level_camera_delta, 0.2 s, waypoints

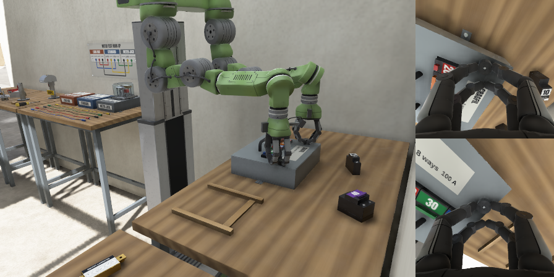R 214 398 921, 1 100 0, 15 0 -99, 21, tips 19 -19 147, 18 17 146, -18 7 143, -18 -6 143. L 368 397 1105, 0 100 0, 98 0 -22, 20, tips 19 18 147, 18 -18 146, -18 -7 143, -18 7 143. Base. Camera 485, -1 32 95, 100 4 0

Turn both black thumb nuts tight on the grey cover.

R499500508500557500485t500510497i501486495m500498499r500502499 L492500504500557500485t500491496i500513495m500502499r500498499 B500500500
